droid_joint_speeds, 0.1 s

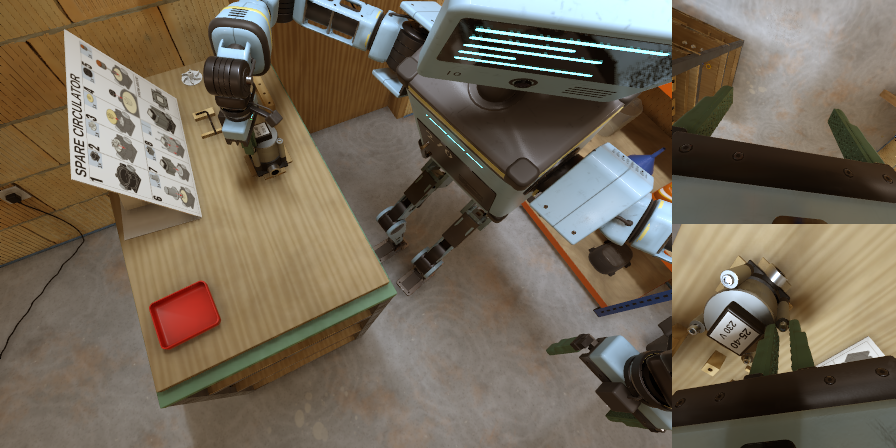R joints 136 57 -100 104 -78 94 -90, 491 -316 147, 0 0 -100, 70 72 0, 14. L joints 59 113 -13 121 118 -98 24, 307 463 231, 0 0 -100, 0 100 0, 110. Torso joints 410. Base. Camera 646 215 838, -26 -32 -91, -81 59 3

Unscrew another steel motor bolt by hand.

[-0.01, -0.03, 0.00, 0.02, 0.01, -0.01, 2.15, 0.88, -0.02, -0.01, 0.02, 0.00, 0.00, 0.00, 0.00, 0.00, 0.001, 0.000, 0.000, 0.00]
